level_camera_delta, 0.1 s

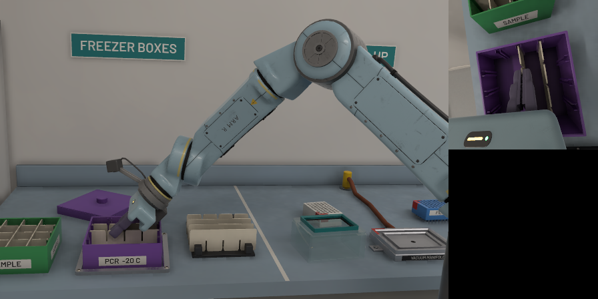R -192 369 873, -69 71 -10, -14 0 99, 1. Camera 419, 1 23 97, 100 -4 0

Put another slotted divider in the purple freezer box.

R500501500500500500510
